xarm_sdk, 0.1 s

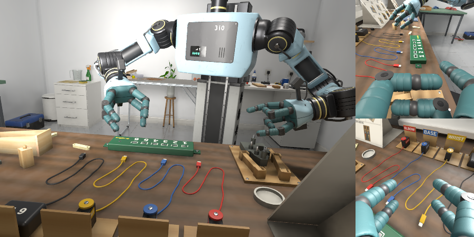R 533 -41 847, 44 69 -58, 81 -58 -7, 53, tips 19 -35 131, 19 35 132, -19 35 132, -19 -35 132. L 337 232 851, 33 -89 -31, -93 -36 4, 8, tips 19 45 131, 19 20 94, -19 -44 131, -19 -20 94. Base. Camera 935 287 1002, -86 -42 -27, -45 89 6
right.set_servo_cartesian([532.5, -41.1, 847.5, -172.9, -54.6, 48.6])
right.set_gripper_position(405)
right.move_thumb(18.6, -34.7, 131.4)
right.move_index(18.6, 34.7, 131.5)
right.move_middle(-18.6, 34.7, 131.5)
right.move_ring(-18.6, -34.6, 131.5)
left.set_servo_cartesian([337.0, 232.5, 850.5, 172.0, -71.5, -61.3])
left.set_gripper_position(64)
left.move_thumb(18.6, 44.6, 131.1)
left.move_index(18.6, 20.0, 93.5)
left.move_middle(-18.6, -44.5, 131.0)
left.move_ring(-18.6, -20.1, 93.5)
base.move(0.0, 0.0, 0.0)

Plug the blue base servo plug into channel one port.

right.set_servo_cartesian([531.0, -27.4, 850.6, -173.1, -46.1, 48.4])
right.set_gripper_position(345)
right.move_thumb(18.6, -29.6, 130.4)
right.move_index(18.6, 28.0, 130.5)
right.move_middle(-18.6, 28.0, 130.5)
right.move_ring(-18.6, -27.9, 130.5)
left.set_servo_cartesian([340.5, 218.2, 847.7, 170.0, -69.5, -72.6])
left.move_index(18.6, 20.0, 93.4)
left.move_middle(-18.6, -44.8, 131.0)
left.move_ring(-18.6, -20.0, 93.6)
base.move(0.1, 0.0, 0.0)
